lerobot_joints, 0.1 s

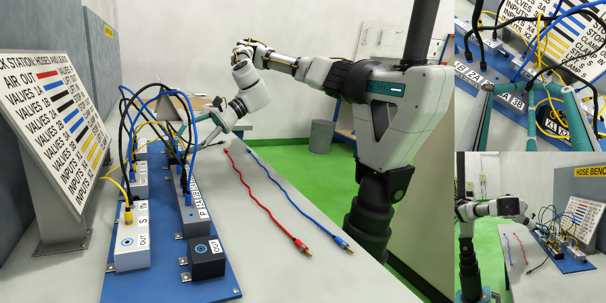R joints 116 55 -112 132 -143 65 -4, 613 -154 93, 82 9 -57, 12 -99 1, 6, tips 0 -14 199, 5 5 196, -3 6 196. Torso joints 274. Base. Camera 682 523 354, -29 -89 -35, -96 29 6
{"j1.pos": 115.8, "j2.pos": 55.4, "j3.pos": -112.2, "j4.pos": 132.1, "j5.pos": -142.5, "j6.pos": 65.3, "j7.pos": -3.5, "grip.pos": 3, "thumb_x.pos": 0.0, "thumb_y.pos": -14.4, "thumb_z.pos": 198.7, "index_x.pos": 4.8, "index_y.pos": 5.3, "index_z.pos": 196.4, "middle_x.pos": -2.9, "middle_y.pos": 6.2, "middle_z.pos": 196.2, "t1.pos": 274.5, "forward.pos": 0.0, "left.pos": 0.0, "turn_left.pos": 0.0}

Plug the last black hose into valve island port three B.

{"j1.pos": 115.5, "j2.pos": 55.4, "j3.pos": -112.2, "j4.pos": 132.0, "j5.pos": -143.2, "j6.pos": 65.1, "j7.pos": -3.1, "grip.pos": 15, "thumb_x.pos": 0.0, "thumb_y.pos": 12.3, "thumb_z.pos": 187.9, "index_x.pos": -17.9, "index_y.pos": -16.8, "index_z.pos": 181.4, "middle_x.pos": 18.7, "middle_y.pos": -11.5, "middle_z.pos": 183.8, "t1.pos": 274.5, "forward.pos": 0.0, "left.pos": -0.1, "turn_left.pos": 0.0}
